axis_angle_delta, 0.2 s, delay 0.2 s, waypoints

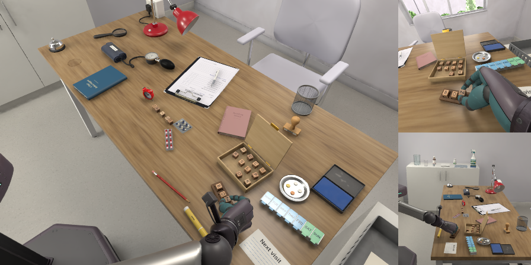R 721 174 48, -29 64 -71, 91 40 -1, 6, tips 15 32 124, 16 59 125, 7 45 63, -10 42 56, -22 42 51. Camera 671 -162 747, -6 64 -76, 100 8 -2

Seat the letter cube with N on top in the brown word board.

position: 0.0 0.1 -0.3; rotation: -0.32 -0.12 -0.94 0.5; gripper: 0.0; thumb: 0.1 1.5 -0.5; index: 0.2 -1.4 -0.5; middle: 0.0 0.0 0.0; ring: 0.0 0.0 0.0; little: 0.1 -0.1 0.1
